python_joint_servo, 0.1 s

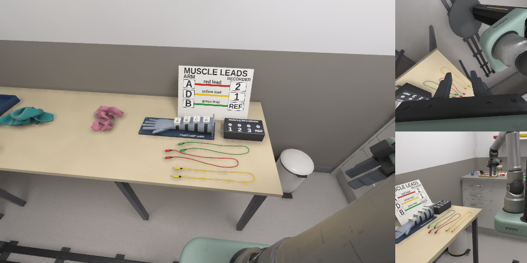R joints 49 5 -4 112 12 87 63, 269 -231 302, -7 43 -90, -86 43 28, 37. Torso joints 506. Base. Head 6 47. Camera 11 158 717, 68 7 -73, 10 -99 0
arm.servo_j([0.859, 0.087, -0.071, 1.950, 0.204, 1.514, 1.100])
arm.gripper.move(0.037)
torso.move(0.506)
base.move(0.000, 0.000, 0.000)
head.move(0.102, 0.821)

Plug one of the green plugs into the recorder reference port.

arm.servo_j([0.807, 0.127, -0.024, 1.978, 0.295, 1.526, 1.065])
arm.gripper.move(0.024)
